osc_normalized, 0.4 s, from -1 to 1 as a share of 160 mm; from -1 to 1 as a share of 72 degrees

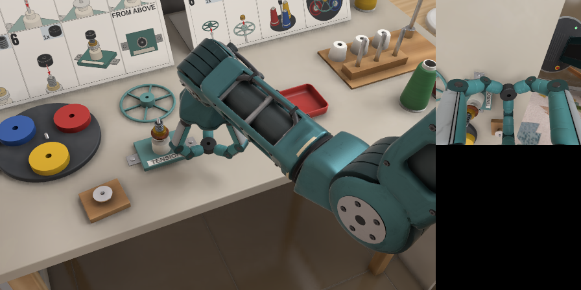R 487 92 48, 0 0 -100, -94 35 0, 22, tips 0 -20 135, 16 10 135, -16 9 136. Camera -4 287 648, 61 -27 -74, -38 -92 1

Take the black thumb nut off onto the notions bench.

[0.004, -0.003, -0.231, 0.001, 0.000, -0.003, 0.90, 0.000, 0.000, 0.000, 0.000, 0.000, 0.000, 0.000, 0.000, 0.000]
